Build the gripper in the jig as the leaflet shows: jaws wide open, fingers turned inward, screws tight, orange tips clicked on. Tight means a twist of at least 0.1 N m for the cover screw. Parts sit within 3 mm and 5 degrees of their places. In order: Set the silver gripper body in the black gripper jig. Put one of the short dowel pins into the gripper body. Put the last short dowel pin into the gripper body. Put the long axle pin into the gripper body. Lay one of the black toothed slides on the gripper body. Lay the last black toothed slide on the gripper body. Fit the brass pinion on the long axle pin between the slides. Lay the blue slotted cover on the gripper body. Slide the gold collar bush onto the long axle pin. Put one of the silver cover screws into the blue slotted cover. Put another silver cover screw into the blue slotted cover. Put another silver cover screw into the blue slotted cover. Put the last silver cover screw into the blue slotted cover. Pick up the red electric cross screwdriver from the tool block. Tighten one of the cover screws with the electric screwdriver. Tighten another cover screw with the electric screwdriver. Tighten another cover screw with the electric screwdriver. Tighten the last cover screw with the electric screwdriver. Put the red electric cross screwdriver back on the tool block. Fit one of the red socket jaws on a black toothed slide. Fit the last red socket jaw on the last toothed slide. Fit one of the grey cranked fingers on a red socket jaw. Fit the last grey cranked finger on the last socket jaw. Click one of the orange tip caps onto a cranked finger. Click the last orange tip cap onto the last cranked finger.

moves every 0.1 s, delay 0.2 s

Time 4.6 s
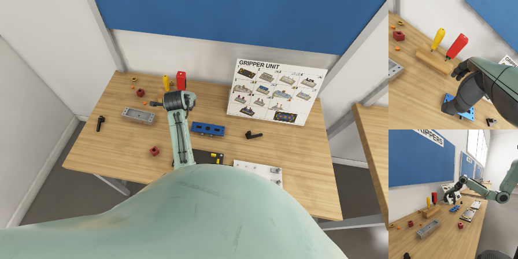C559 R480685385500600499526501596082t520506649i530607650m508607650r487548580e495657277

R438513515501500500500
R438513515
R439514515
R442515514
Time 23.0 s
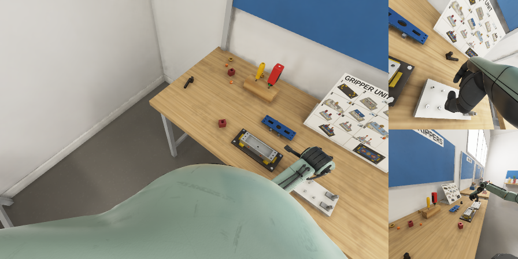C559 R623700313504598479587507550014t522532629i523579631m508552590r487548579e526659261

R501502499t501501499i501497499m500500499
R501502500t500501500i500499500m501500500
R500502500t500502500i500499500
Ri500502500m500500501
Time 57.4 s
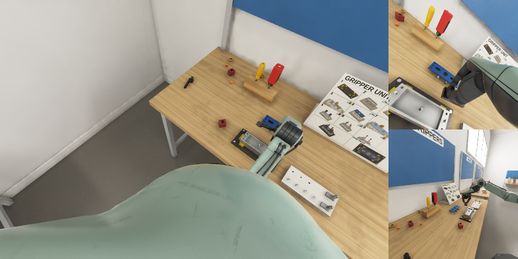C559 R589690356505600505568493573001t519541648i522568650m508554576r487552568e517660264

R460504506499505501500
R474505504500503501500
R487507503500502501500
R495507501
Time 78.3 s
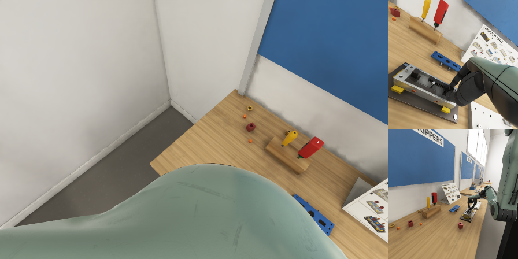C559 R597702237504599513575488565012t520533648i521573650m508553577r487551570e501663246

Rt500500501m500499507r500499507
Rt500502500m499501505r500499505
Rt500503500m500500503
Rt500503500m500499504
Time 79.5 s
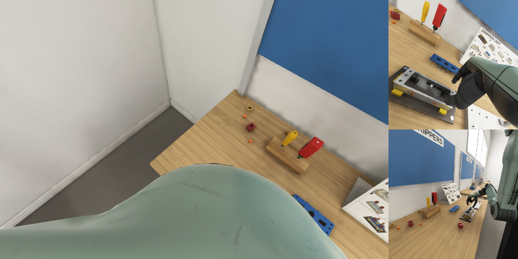C559 R597694237504599513575488565026t519525649i520588650m508552589r487548580e502663245

R501441505500501501500
R502438510500502501500
R504441521500504500500
R506446531500505500500
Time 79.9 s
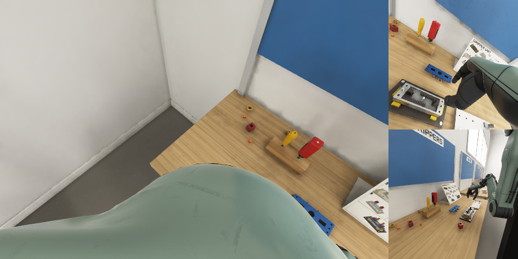C559 R598668239505599512577489563026t519525649i520588650m508552589r487548580e511662241

R507458539500507501500
R508469543500508501500
R508477545500508500500
R508483544500508500500
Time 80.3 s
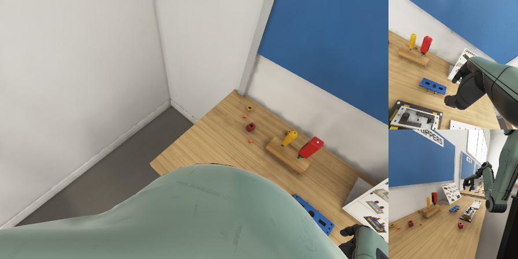C559 R601649255505599510583490555026t519525649i520588650m508552589r487548580e521661241

R508487543500508499500
R508490543500508499500
R508493544500508500500
R508494544500508500500
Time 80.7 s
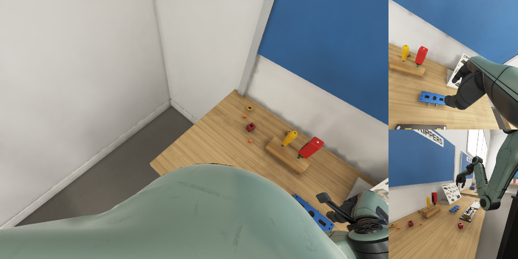C559 R605642277506599508590491542026t519525649i520588650m508552589r487548580e527659248

R508495545500508499500
R508497546500508499500
R509498548500509500500
R510499552500510500500
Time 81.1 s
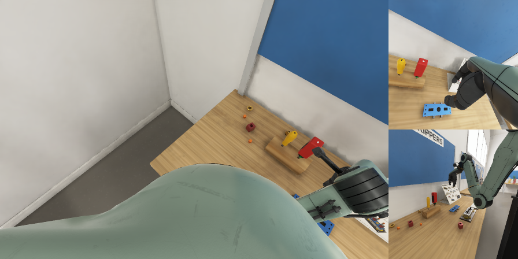C559 R608641295507600506594491532026t519525649i520588650m508552589r487548580e532657258

R511501557499510500500
R511504560499511500500
R511506563500511500500
R511509562500511500500
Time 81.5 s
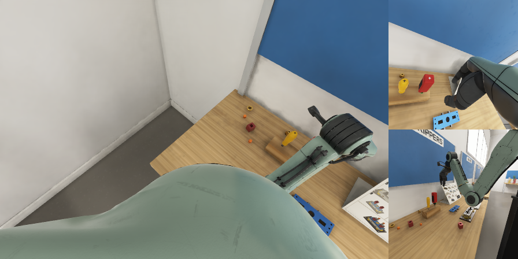C559 R613642319507600503598493516027t519525649i520588650m508552589r487548580e537652273

R511512560499511500500
R511516556499511500500
R510520552500510499500
R509526546501508499500
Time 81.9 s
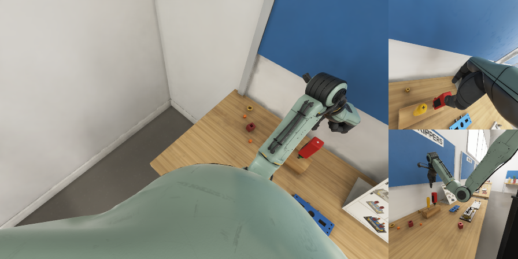C559 R618647346506600500600494499027t519525649i520588650m508552589r487548580e540644290

R508533540501507500500
R507540534500506500500
R506550527500505500500
R505559520501504500500
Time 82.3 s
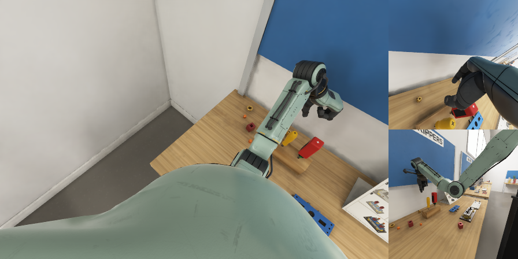C559 R622661364506600498599494487027t519525649i520588650m508552589r487548580e541638300

R503562511
R502560504
R501551500501501500500
R500539498
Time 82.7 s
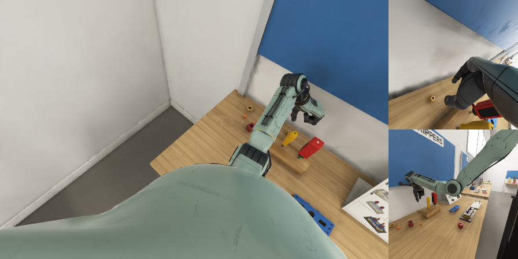C559 R623687371506600498598494483027t519525649i520588650m508552589r487548580e540637302

R500528498
R500521498
R501511499
hold
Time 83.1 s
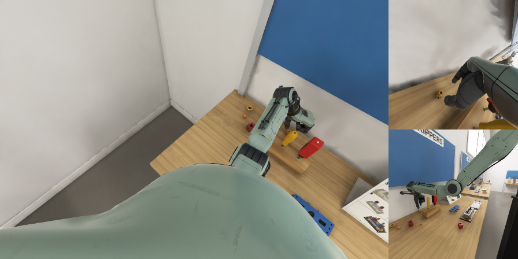C559 R623700371506600498598494482027t519525649i520588650m508552589r487548580e540636302

hold
R500501500
R500501500
hold
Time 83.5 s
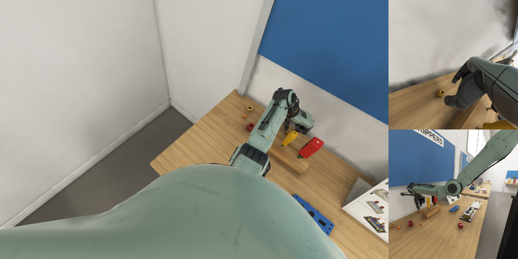C559 R623701371506600499598494483027t519525649i520588650m508552589r487548580e541636302

hold
R500506502t500504500i500496500
R500512504t500506500i500494500
R501516505t500506500i501494500
R501518504t500505500i501494500
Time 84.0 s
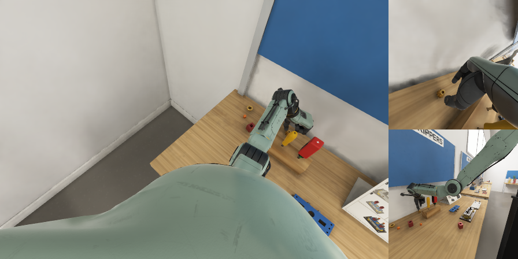C559 R623703371506600499598494482024t520526649i520586650m508552589r487548580e541635303

R500516502t500504500i501494500
R499513501501499500500t500504500i500494500
R499509500t500504500i501494500
R500505500t500504500i501494500
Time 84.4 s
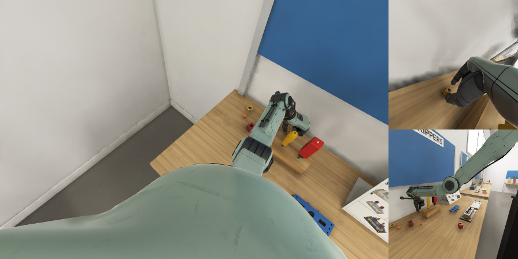C559 R623710373506600498598494483014t520533649i521578650m508552589r487548580e543632306

Rt500504500i501494500
Rt499505500i500494500
Rt500505500
Rt500504499i500495498
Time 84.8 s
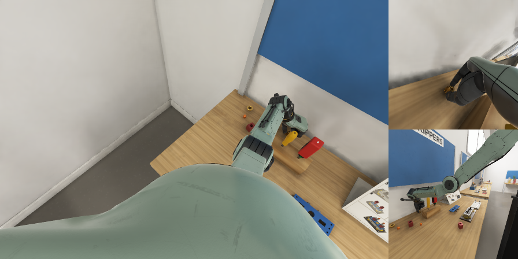C559 R623712373506600499598494483006t520537649i522572651m508552589r487548580e543632306

Rt501510497i502489496m500500497r500501497
Rt502516494i503483493m500500496r500500496
Rt502518494i503482494
Rt502518494i503482494m500500496r500500497
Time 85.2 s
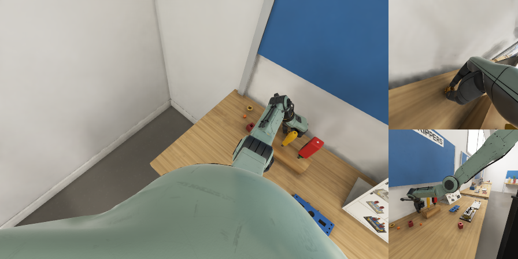C559 R623712373506600499598494483004t519539649i521570650m508552588r487549578e543632306

Rm500500496r500500497
Rm500500496r500500497
R500499500i503482493m500500496r500500497
R500495500m500500496r500501497
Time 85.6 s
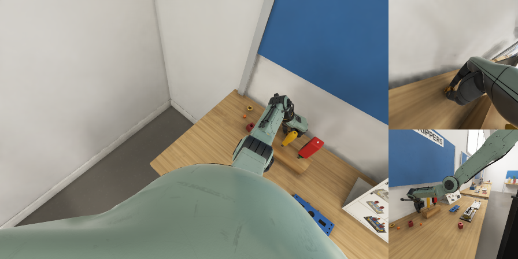C559 R623713373506600499598494483003t520539648i521569650m508553582r487549574e543632306

R500489500
R500476500m500501497r500501497
R499464499
R500452499
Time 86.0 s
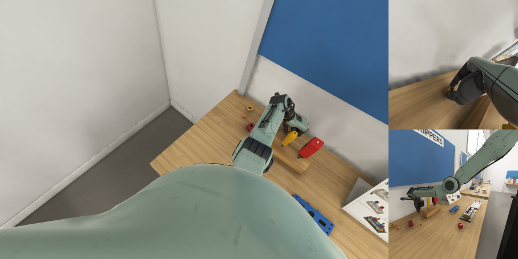C559 R623709373506600499598494483003t520539648i521569650m508553578r487549571e542634304

R500443499m500501499r500502499
R499437497499501500500
R498434494
R496434489
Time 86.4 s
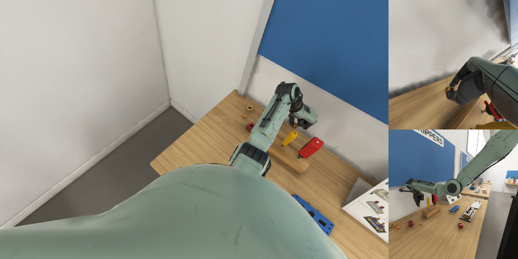C559 R623686372506600500598494483003t520539648i522569650m508554576r487551568e541636302

R493437481500501500500
R489447470500503500500
R486457460499504501500
R483470452498504501500
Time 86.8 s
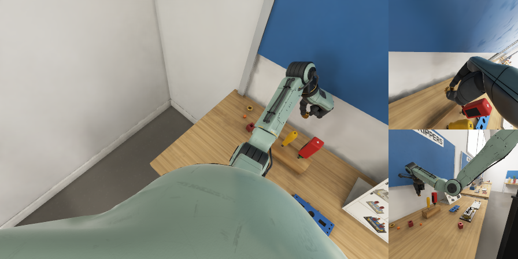C559 R620658366507600500598493482004t520539648i522569650m508555576r487552568e540637301

R480481446499504501500
R478493442499505501500
R478503442498505501500
R480516446498505501500
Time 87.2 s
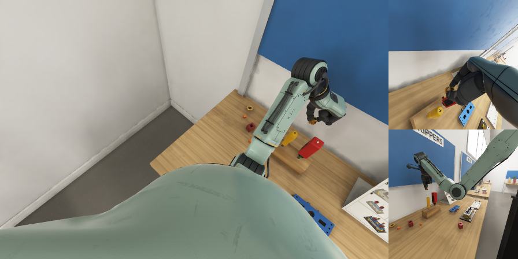C559 R612647344507600500597493476004t520539648i522569650m508555576r487552568e536645291

R482527452499504501500
R486540460499503501500
R489552469499503500500
R492561479
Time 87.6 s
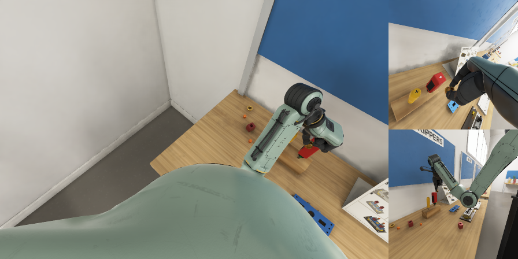C559 R603658320506600499595494470004t520539648i522569650m508555576r487552568e526656273

R496565488499501500500
R498562495
R499556499
R499547500
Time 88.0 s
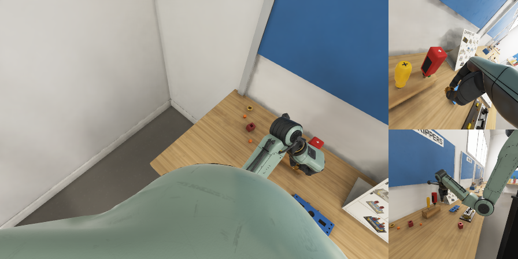C559 R601683313506600498594494468004t520539648i522569650m508555576r487552568e515661260

R499536500
R498515490500502500500
R495491476500504500500
R492481460501506499500
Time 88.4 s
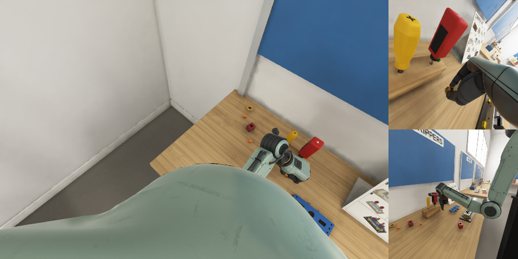C559 R600701312505600498594494467004t520539648i522569650m508555576r487552568e511662255

R489484446500508500500t501516495i503484494r499500499
R487489439500509500500t501518494i503482493
R487493437500510500500
R487496437499510500500
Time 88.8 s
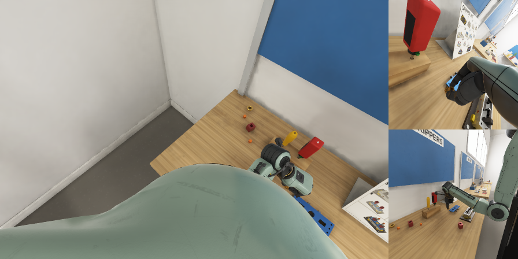C559 R596694290506600498590494456004t520539648i522569650m508555576r486552567e502663245

R487498437499510500500
R488500440499509500500
R489502444499509500500
R490504454498508500500
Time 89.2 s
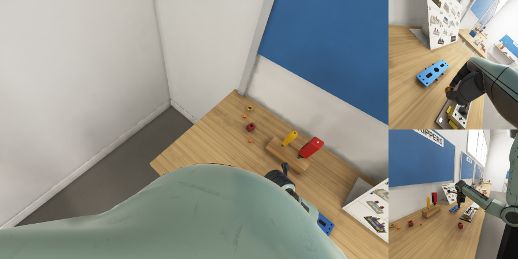C559 R590693265505600498583495445004t520539648i522569650m508555576r486552567e487661237

R493505467498505500500
R496506480499503500500
R499507491
R500506497
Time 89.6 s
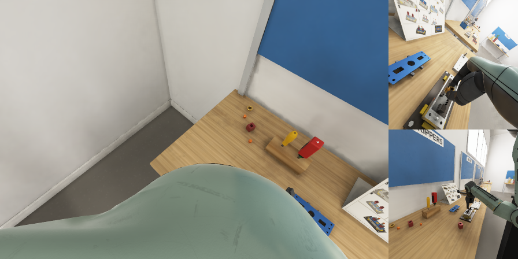C559 R586695247505600498578495437004t520539648i522569650m508555576r486552567e478659237

R500503499
R500501500
R500500500499500500500
R500500500
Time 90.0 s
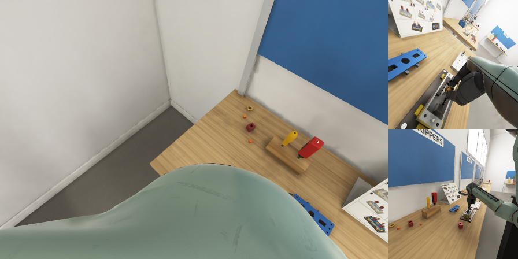C559 R586697246505600497577495437004t520539648i522569650m508555576r486552567e477659237

hold
hold
hold
R501500500500496499500
R501501500501492499500
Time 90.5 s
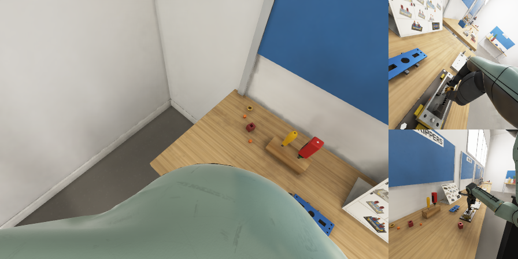C559 R586697246505600496577494437004t520539648i522569650m508555576r486552567e477659237

R500502500501494500500
R500503500500498500500
R500506500
R500507500
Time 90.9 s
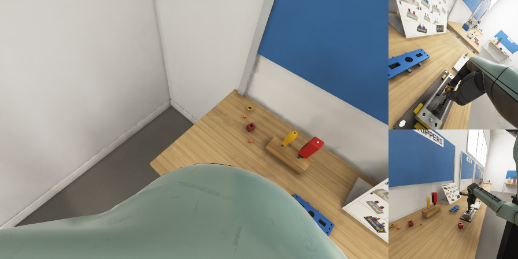C559 R587698246505600497582494443004t520539648i522569650m508555576r486552567e475659237

R500507500
R500507500
R500508500
R500508500
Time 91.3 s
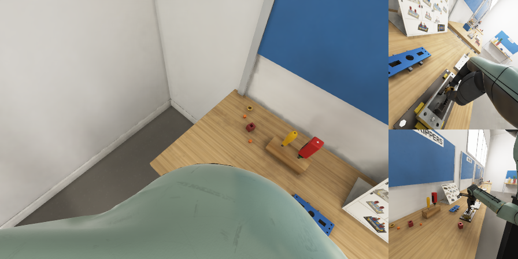C559 R587701246505600497582494443004t519539648i522569650m508555576r486552567e475658237

R500505500
R500502500
R500501500
hold
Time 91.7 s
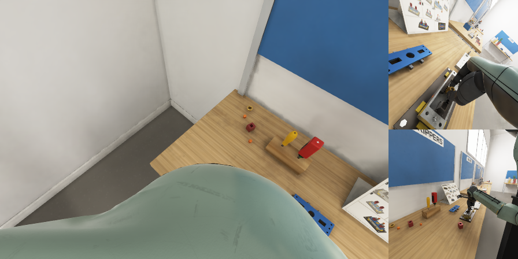C559 R587703246505600497582494443003t519539648i522569650m508555576r486552567e474658237

hold
Rt502513496i502487495
Rt501505499i501495499
Rt500499500i500501500
hold
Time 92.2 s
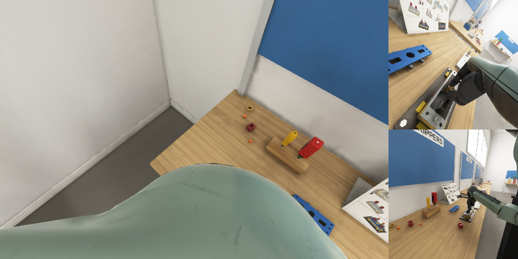C559 R587704246505600497582494443004t519539648i522569650m508555576r486552567e474658237

Rt500499500
Ri500501500
Rt500498500i499503500
Rt500493500i498509500m500498503r500499504
